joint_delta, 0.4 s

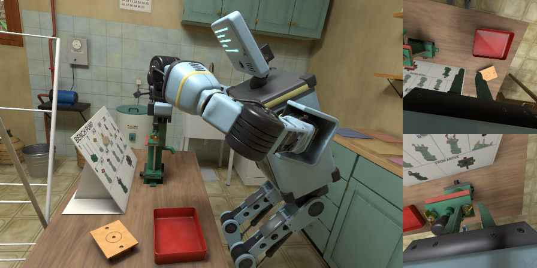R joints 132 21 -90 89 -79 95 -111, 526 -65 215, 0 0 -100, -1 -100 0, 38. L joints 135 46 -82 101 104 -106 -126, 501 241 276, 0 -1 -100, 5 100 -1, 26. Torso joints 356. Base. Camera 512 928 537, -18 -93 -32, -98 15 11

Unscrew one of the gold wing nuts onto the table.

R501541507572506501531501 L500499500500500500500500 B500500500
